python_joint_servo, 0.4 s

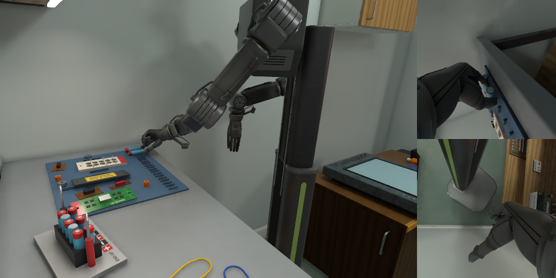R joints -58 10 -3 132 3 -72 -74, 87 -250 864, -5 -60 -80, 10 79 -60, 81, tips 13 -10 103, 18 89 104, 3 90 105, -11 90 102, -24 88 86. L joints 38 4 -94 72 -29 -60 32, 493 -69 880, 71 41 -57, -49 87 0, 16, tips 13 -19 105, 13 -60 106, 6 -36 62, -8 -34 55, -18 -32 50. Torso joints 901. Base. Camera 298 1018 1285, -6 -95 -31, -100 5 3
right.servo_j([-1.011, 0.180, -0.046, 2.298, 0.052, -1.255, -1.299])
right.gripper.move(0.081)
right.move_thumb(0.013, -0.010, 0.103)
right.move_index(0.018, 0.089, 0.104)
right.move_middle(0.003, 0.090, 0.105)
right.move_ring(-0.011, 0.090, 0.102)
right.move_little(-0.024, 0.088, 0.086)
left.servo_j([0.656, 0.076, -1.643, 1.248, -0.512, -1.045, 0.553])
left.gripper.move(0.016)
left.move_thumb(0.013, -0.019, 0.105)
left.move_index(0.013, -0.060, 0.106)
left.move_middle(0.006, -0.036, 0.062)
left.move_ring(-0.008, -0.034, 0.055)
left.move_little(-0.018, -0.032, 0.050)
torso.move(0.901)
base.move(0.000, 0.000, 0.000)

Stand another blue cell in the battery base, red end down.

left.servo_j([0.654, 0.084, -1.643, 1.254, -0.514, -1.043, 0.555])
left.move_middle(0.005, -0.037, 0.061)
